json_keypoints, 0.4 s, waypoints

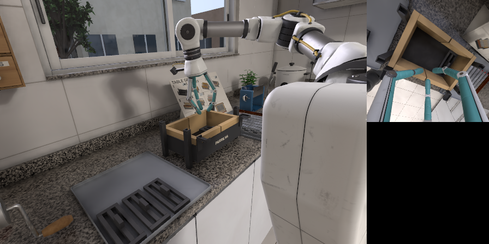R 517 -209 195, 3 -21 -98, 15 -97 21, 29, tips 0 -21 200, 18 11 200, -18 10 200. Base. Camera -32 274 421, 77 -54 -35, -59 -80 -7
{"arm": {"points": [513.5, -184.4, 312.6, 512.8, -185.4, 190.1, 520.2, -232.9, 200.3], "thumb": [0.0, -20.9, 199.8], "index": [18.2, 10.8, 199.8], "middle": [-18.2, 10.3, 199.8]}, "base": [0.0, 0.0, 0.000]}

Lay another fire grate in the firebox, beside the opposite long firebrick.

{"arm": {"points": [444.1, -31.7, 314.7, 443.7, -32.8, 192.2, 450.7, -80.3, 202.5], "thumb": [0.0, -21.1, 199.9], "index": [18.2, 10.9, 199.7], "middle": [-18.2, 11.0, 199.8]}, "base": [0.0, 0.1, 0.000]}
